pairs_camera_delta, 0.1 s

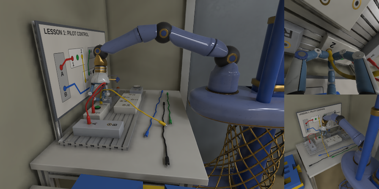R -217 35 827, -2 100 7, -12 7 -99, 9, tips 0 -17 133, 9 6 131, -9 4 131. Base. Camera 378, -1 -95 -32

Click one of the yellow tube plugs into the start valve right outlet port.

position x=+0 y=+10 z=+1 rotation rx=+0.1 ry=+0.1 rz=+0.2 grip=-9 thumb thumb_x=+0 thumb_y=+18 thumb_z=-12 index index_x=-20 index_y=-11 index_z=-17 middle middle_x=+19 middle_y=-10 middle_z=-16 | base forward=+0 left=+0 turn_left=+0.0
